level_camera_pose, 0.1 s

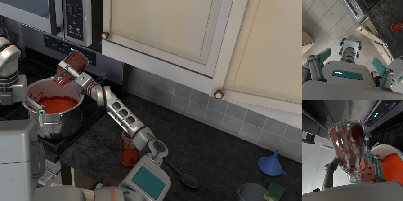R -308 862 1314, -72 1 69, 36 86 36, 95. L -363 747 790, 0 100 0, 98 0 18, 144. Camera 2115, 6 60 79, 99 -10 0
R423715579428501569536586536095 L409687447500600500598500518144

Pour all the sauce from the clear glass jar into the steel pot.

R422716576427500569544576547075
